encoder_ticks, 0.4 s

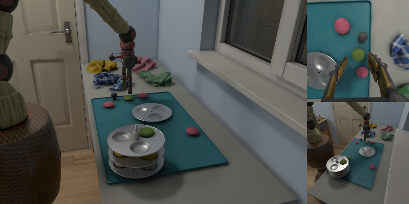R joints -22 17 47 69 0 47 33, 609 228 76, 0 0 -100, 20 98 0, 66. Torso joints 181. Base. Camera 94 -964 617, 44 79 -43, 88 -48 3
1802,2242,2578,2835,2044,2581,2429,66,181,0,0,2048

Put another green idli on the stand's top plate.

1801,2254,2582,2831,2043,2569,2431,66,181,0,0,2048
